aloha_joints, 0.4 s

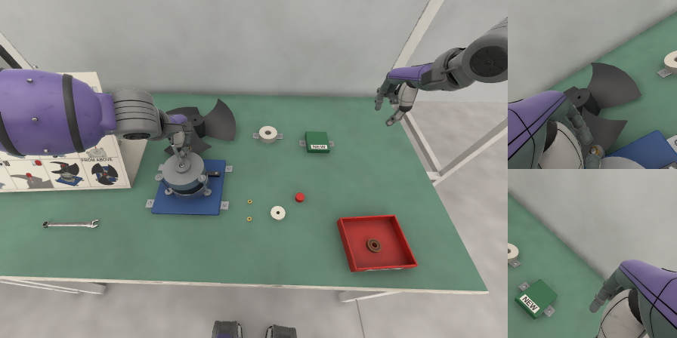R joints 86 64 -71 104 65 -61 29, 530 -267 202, 0 0 -100, 97 23 0, 22, tips 15 21 124, 15 73 126, 7 43 74, -10 40 66. L joints 103 58 -113 114 41 -56 86, 477 214 91, -5 -6 -100, -99 -12 5, 6, tips 18 -32 106, 18 -62 108, 6 -43 74, -10 -40 66. Torso joints 503. Base. Head 4 55. Camera 115 6 536, 57 4 -82, 8 -100 0
[1.793, 1.006, -1.969, 1.998, 0.713, -0.982, 1.494, 0.06, 0.018, -0.032, 0.106, 0.018, -0.062, 0.108, 0.006, -0.043, 0.074, -0.010, -0.040, 0.066, 1.507, 1.120, -1.232, 1.820, 1.138, -1.062, 0.509, 0.23, 0.015, 0.021, 0.124, 0.015, 0.073, 0.126, 0.007, 0.043, 0.074, -0.010, 0.040, 0.066, 0.503, 0.000, 0.000, 0.000, 0.076, 0.961]

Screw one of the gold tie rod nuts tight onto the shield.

[1.684, 0.778, -1.823, 1.909, 0.822, -1.592, 2.261, 0.06, 0.018, -0.032, 0.106, 0.018, -0.062, 0.108, 0.006, -0.043, 0.074, -0.010, -0.040, 0.066, 1.505, 1.120, -1.233, 1.819, 1.137, -1.061, 0.509, 0.23, 0.015, 0.021, 0.124, 0.015, 0.072, 0.126, 0.007, 0.044, 0.073, -0.010, 0.040, 0.066, 0.503, 0.000, 0.000, 0.000, 0.076, 0.961]
